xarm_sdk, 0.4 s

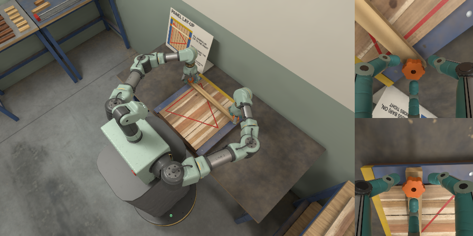R 588 -127 935, 0 -1 -100, -85 53 0, 54, tips 0 -35 147, 30 17 147, -30 17 147. L 586 278 935, 0 0 -100, -98 19 0, 54, tips 0 35 147, 30 -17 146, -31 -18 146. Base. Camera -33 -446 2163, 26 40 -88, 76 -65 -8
right.set_servo_cartesian([587.7, -127.4, 935.0, -179.8, -0.3, -121.7])
right.set_gripper_position(321)
right.move_thumb(0.0, -34.7, 146.5)
right.move_index(30.4, 17.4, 146.6)
right.move_middle(-30.1, 17.3, 146.8)
left.set_servo_cartesian([585.6, 278.0, 935.0, -180.0, -0.3, -101.2])
left.set_gripper_position(323)
left.move_thumb(0.0, 35.1, 146.7)
left.move_index(30.1, -17.1, 146.4)
left.move_middle(-30.5, -17.7, 146.4)
base.move(0.0, 0.0, 0.0)

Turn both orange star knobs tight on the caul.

right.set_servo_cartesian([587.7, -127.2, 935.5, -180.0, 0.2, -70.0])
right.move_thumb(0.0, -34.0, 146.4)
right.move_index(29.9, 17.8, 146.7)
right.move_middle(-30.6, 18.1, 146.0)
left.set_servo_cartesian([585.7, 278.1, 935.3, -180.1, -0.2, -49.7])
left.set_gripper_position(326)
left.move_thumb(0.0, 35.7, 146.1)
left.move_index(30.2, -17.2, 146.3)
left.move_middle(-30.6, -17.8, 146.4)
base.move(0.0, 0.2, 0.0)
